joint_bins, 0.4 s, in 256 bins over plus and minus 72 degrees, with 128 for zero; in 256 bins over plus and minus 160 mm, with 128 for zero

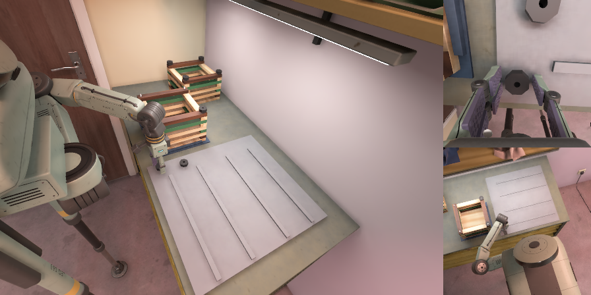R joints -103 108 73 145 -114 -85 -46, 463 116 30, 0 0 -100, 5 -100 0, 45. Torso joints 618. Base. Camera 357 -448 674, 41 59 -69, 87 -49 10

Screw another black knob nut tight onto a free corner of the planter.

128 128 128 128 128 128 128 47 128 128 128 128
